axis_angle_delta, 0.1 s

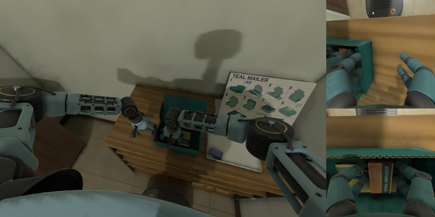R 415 40 890, 0 0 -100, 1 100 0, 60, tips 19 -38 131, 19 38 131, -19 38 131, -19 -38 131. L 406 174 926, 0 -28 -96, 1 96 -28, 80, tips 19 48 131, 19 -48 131, -19 -48 131, -19 48 131. Base. Camera 125 18 1546, 59 14 -79, 23 -97 0

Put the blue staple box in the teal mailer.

right position: -0.2 -0.3 3.0; rotation: -0.04 0.04 1.00 1.5; gripper: 5.1; thumb: 0.0 0.5 0.0; index: 0.0 -0.5 0.0; middle: 0.0 -0.5 0.0; ring: 0.0 0.5 0.0
left position: 0.0 0.1 -0.4; rotation: 0.99 0.13 0.00 1.2; gripper: 6.5; thumb: 0.0 0.0 0.0; index: 0.0 0.6 0.0; middle: 0.0 0.5 0.0; ring: 0.0 0.0 0.0
base: 0.0 0.0 0.0
